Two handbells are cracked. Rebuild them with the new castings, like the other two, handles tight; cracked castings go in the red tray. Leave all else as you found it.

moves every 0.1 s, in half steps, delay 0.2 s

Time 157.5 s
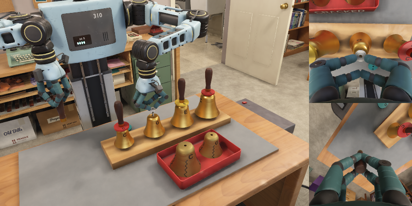C530 R416583419500600500594500467000t520497629i519506630m481504630r481495630e341536418 L489609441500600500411500454013t519514609i519486609m481494607r481506608e539547498

L501502504
L501504504
L501508504
L500510502
L500512502
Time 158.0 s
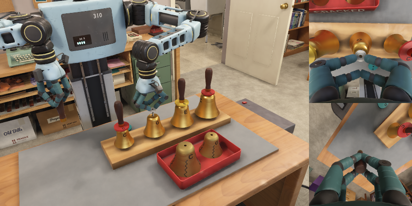C530 R416583419500600500594500467000t520497629i519506630m481504630r481495630e341536418 L489610441500600500411500454013t519514609i519486609m481494607r481506608e539547499

L500514502
L500514502
L500514502
L500514502t500495497i500510493
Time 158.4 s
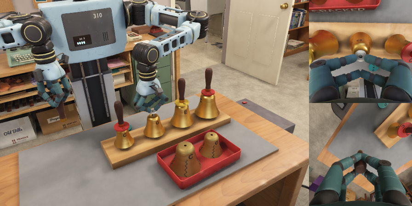C530 R416583419500600500594500467000t520497629i519506630m481504630r481495630e341536418 L489613441500600500411500454013t519514609i519486609m481494607r481506608e539548499

L500514502
L500514502
L500510502
L500506502
